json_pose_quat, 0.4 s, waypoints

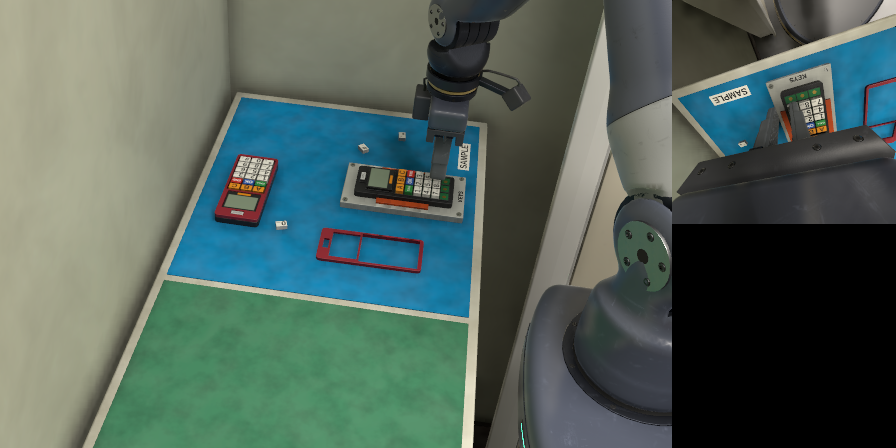R 287 -332 37, 1 0 -100, 1 100 0, 19. Base. Camera 318 643 772, 8 -74 -66, -99 -15 5
{"arm": {"position": [0.287, -0.332, 0.037], "rotation": [0.005, 0.003, 1.000, 0.001], "gripper": 0.019}, "base": [0.000, 0.000, 0.000]}

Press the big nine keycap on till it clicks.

{"arm": {"position": [0.302, -0.359, 0.047], "rotation": [0.000, -0.012, 1.000, -0.004], "gripper": 0.027}}
